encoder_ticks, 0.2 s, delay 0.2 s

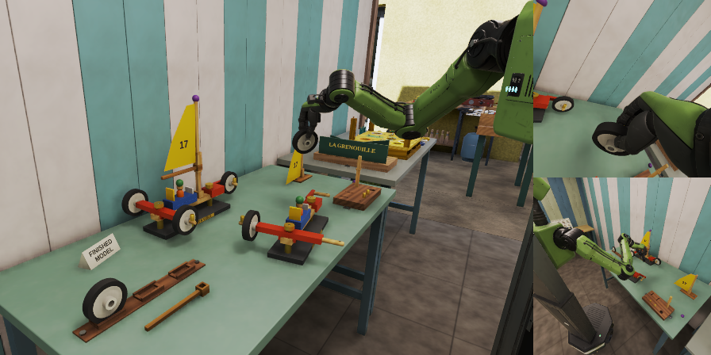R joints 6 53 123 -112 74, 427 -484 293, 8 -30 -95, 31 -90 31, 7, tips 14 36 124, 25 57 125, 6 58 125, -11 43 56. Torso joints 742. Base. Camera 587 611 493, -3 -95 -31, -100 2 3
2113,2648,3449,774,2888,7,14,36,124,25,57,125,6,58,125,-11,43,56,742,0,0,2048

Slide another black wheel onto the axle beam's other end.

1908,2665,3546,856,2932,0,16,53,118,22,47,121,6,48,121,-11,43,56,742,0,0,2048
